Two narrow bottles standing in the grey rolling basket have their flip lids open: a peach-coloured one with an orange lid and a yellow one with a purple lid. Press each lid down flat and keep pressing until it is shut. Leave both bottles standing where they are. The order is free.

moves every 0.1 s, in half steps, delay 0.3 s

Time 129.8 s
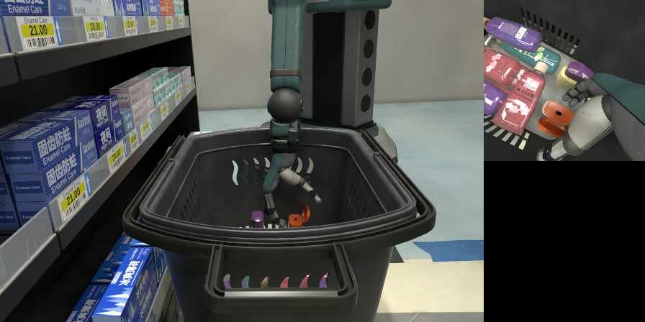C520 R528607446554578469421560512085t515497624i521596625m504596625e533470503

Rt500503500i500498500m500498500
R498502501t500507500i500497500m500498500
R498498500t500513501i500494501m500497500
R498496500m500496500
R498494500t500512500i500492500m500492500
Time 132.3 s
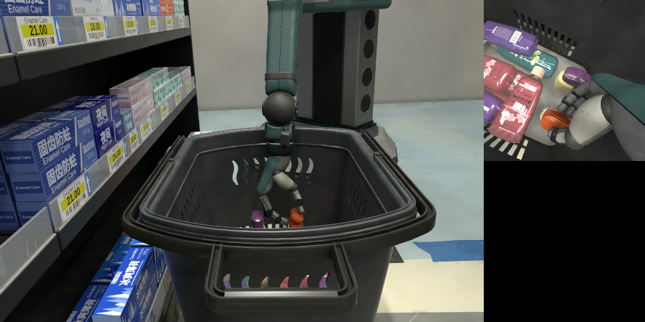C520 R524607446553578466422560516029t515526624i521568625m504572625e532472504

R495506505499530494500t500500499
R495506503499530494500t500499500i500501500
R495506503501528496500
R496504501501516496500
R498500501500506500500
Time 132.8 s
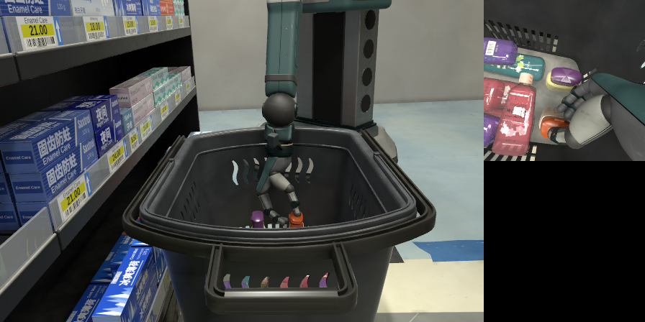C520 R523608446545575452432564536027t515526624i521568625m504568625e532472504

hold
R500500500500500500500t500501500
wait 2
R495506505
R490512508
R489516512
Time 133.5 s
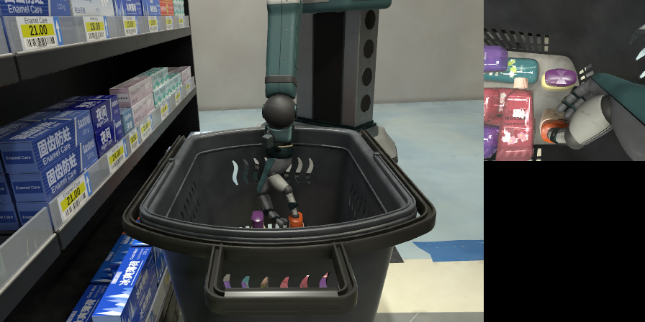C520 R522608446541574448438565543028t515525624i521568625m504568625e532473504

R491518512
R491516512t500507499
R494514509t499512498
Rt499515498
Rt499518498
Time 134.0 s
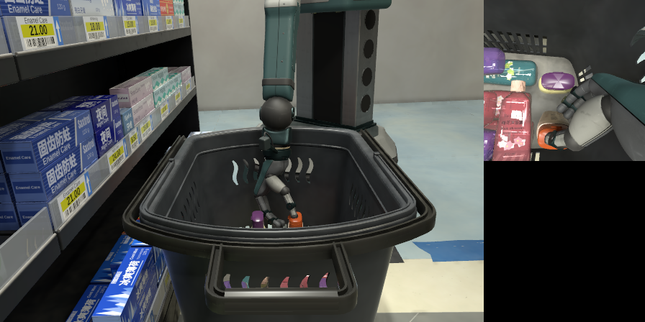C520 R520610448541574447438565543036t516517625i521568625m504568625e530475505

Rt499520497
Rt499522497
R499508506t499520496i500503500m500504500
R506492499t499521496
R512472493t498517496i500507500m500507500
R508452492i500505500
R499436494t499500499i500505500m500505500
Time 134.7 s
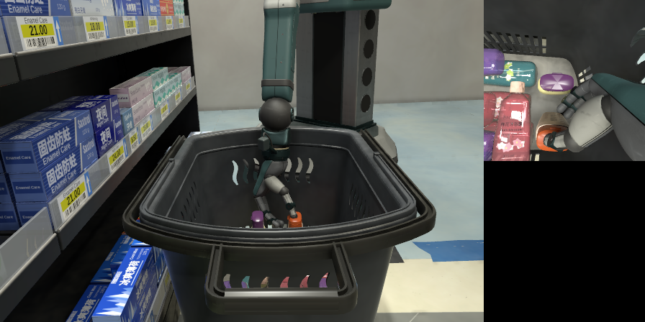C520 R520610448541574447437565543037t516517625i521569625m504569625e530475505

R492418498500498500500t500482503i500508500m500508500
R490404498t501483503i500503500m500503500
R488396497t501476502i500512500m500512500
R486396497t501492500i500502500m500502500
R484396496t500485500i500513500m500512500
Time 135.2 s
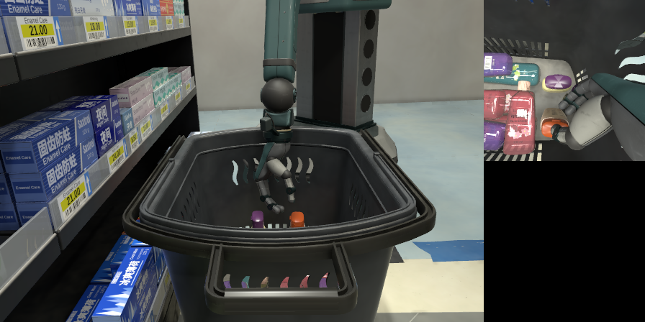C520 R521597447541574447437565543035t514528622i521577625m504578625e530461502

R483394494500500500500t500496500i500503500m500503500
R481396495t500485500i500514500m500514500
R479400493t500494500i500506500m500506500
R483418494502500500500t500485498i500514498m500515499
R486442497
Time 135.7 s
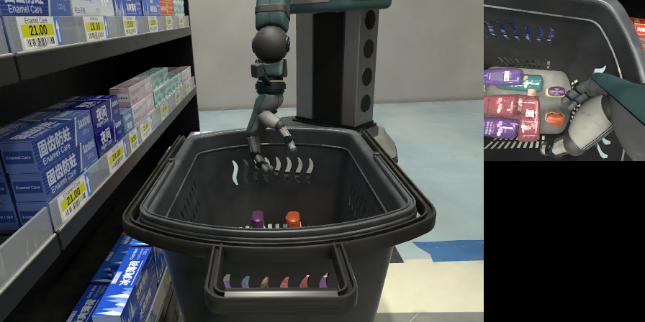C520 R517570446541574447437565543070t515504625i521590626m504590626e529436505

R492470498m500508500
R498488500500502500500
Ri500501500
R500500500500500500500
hold
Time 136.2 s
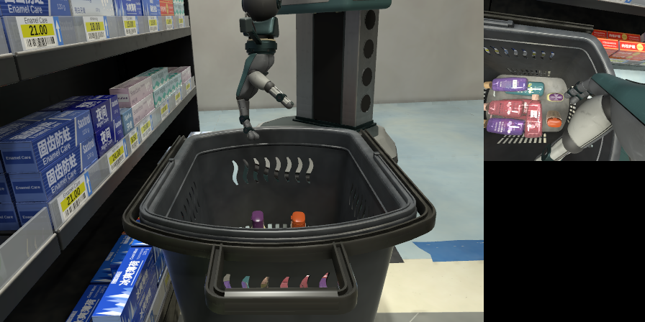C520 R513551445541575448437565543096t515488623i521605624m504605625e528422510

hold
hold
hold
hold
hold
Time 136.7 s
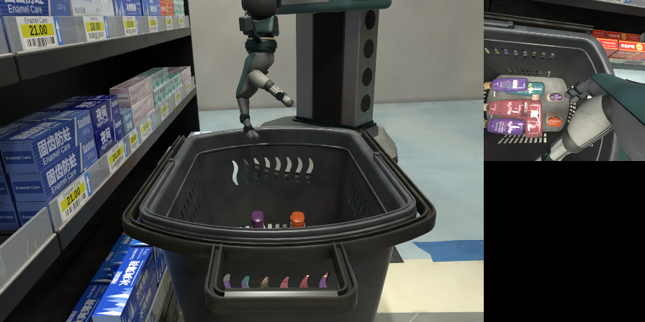C520 R513551445541575448437565543096t515487623i521606624m504606626e529421510

hold
hold
hold
hold
hold
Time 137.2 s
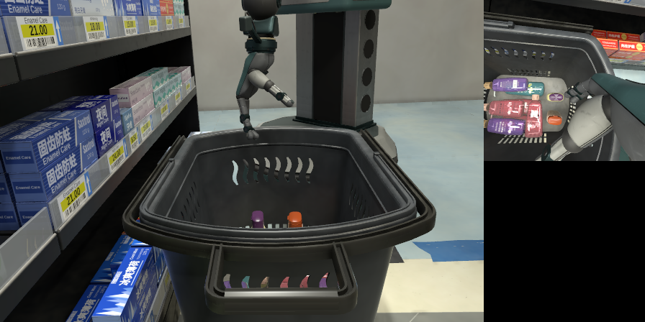C520 R513551445541575448437565543096t515487623i521606624m504606626e529421510

hold
hold
hold
hold
hold
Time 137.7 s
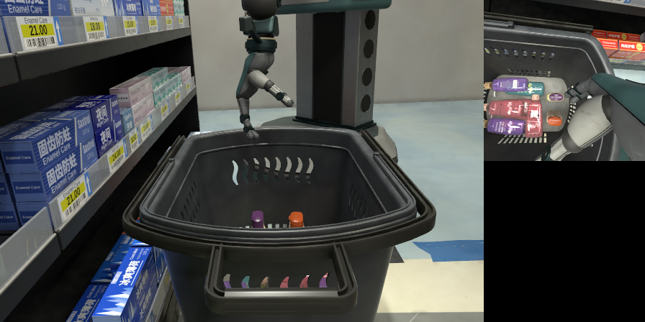C520 R513551445541575448437565543096t515487623i521606624m504606626e529421510

hold
hold
hold
hold
hold
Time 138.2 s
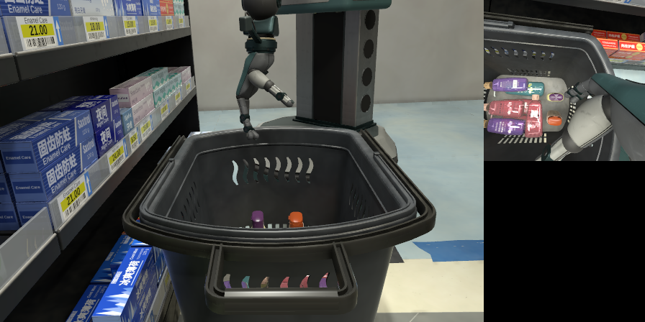C520 R513551445541575448437565543096t515487623i521606624m504606626e529421510

hold
hold
hold
hold
hold
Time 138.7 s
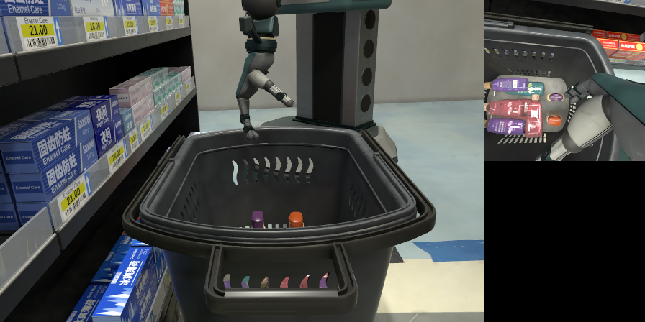C520 R513551445541575448437565543096t515487623i521606624m504606626e529421510

done
